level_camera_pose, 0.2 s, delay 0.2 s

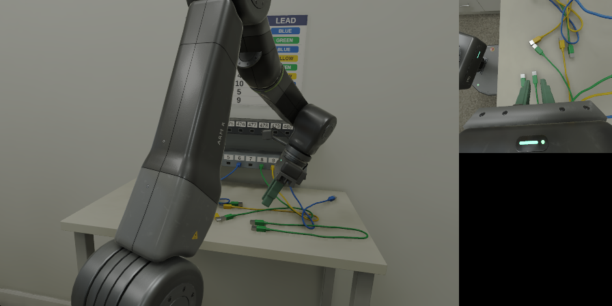R 105 272 681, -46 88 6, 12 0 99, 20. Base. Camera 1144, 1 22 98, 100 -3 0
R526568420454588506512500599020 B500500500

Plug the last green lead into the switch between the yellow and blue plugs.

R527570419454588505510500600020
